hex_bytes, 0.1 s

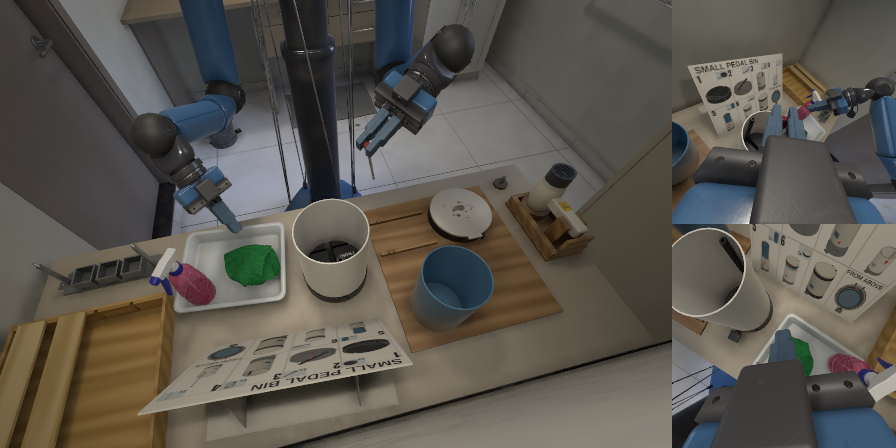R -241 525 353, 47 79 -39, -63 0 -77, 0. L 37 351 396, -68 34 -65, -73 -23 64, 10. Base. Camera 1560, -4 83 56, 100 5 0

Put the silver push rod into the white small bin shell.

800800800800800800FF08AA80984C76189785AFFF800800800
